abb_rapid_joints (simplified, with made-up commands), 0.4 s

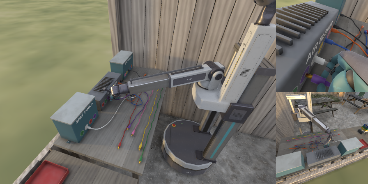R joints -22 81 285 -38 -82 132, 833 181 38, 39 5 -92, -10 -99 -10, 0, tips 18 36 103, 20 61 104, 7 32 70, -7 29 63, -17 31 56. Torso joints 662. Base. Camera 417 1093 902, 15 -77 -62, -98 -21 2
MoveAbsJ [-21.8,81.4,285.1,-37.7,-81.5,132.0], v10, fine, tool0;
g_MoveTo 0.0;
Set_thumb [17.7,35.7,103.5];
Set_index [20.2,60.6,103.8];
Set_middle [6.6,32.5,69.5];
Set_ring [-7.5,29.0,63.4];
Set_little [-16.7,31.3,55.5];
Set_torso [661.8];
Set_base [0.0,0.0,0.0];

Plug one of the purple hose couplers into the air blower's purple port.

MoveAbsJ [-21.5,81.5,293.5,-37.7,-81.4,131.7], v100, fine, tool0;
g_MoveTo 0.3;
Set_thumb [18.1,43.8,97.9];
Set_index [21.1,49.3,96.9];
Set_middle [6.6,32.0,68.9];
Set_ring [-8.0,28.5,61.9];
Set_little [-16.5,31.3,55.7];
